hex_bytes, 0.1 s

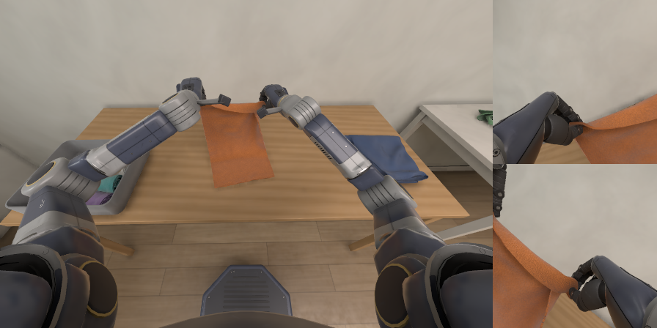R 68 363 576, -24 81 54, -19 -58 79, 1, tips 14 44 122, 22 59 125, 5 59 125, -13 54 122, -28 56 109. L -155 320 537, -1 81 59, 16 58 -79, 0, tips 16 -39 125, 22 -50 126, 4 -51 127, -13 -47 122, -27 -49 109. Base. Head 0 52. Camera 1424, 0 79 62, 100 0 0

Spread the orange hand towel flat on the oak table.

7F081687B800800800FFF8008008008008008008008008008008008008008008007F47F2869800800800FFF800800800800800800800800800800800800800800800800800800800800
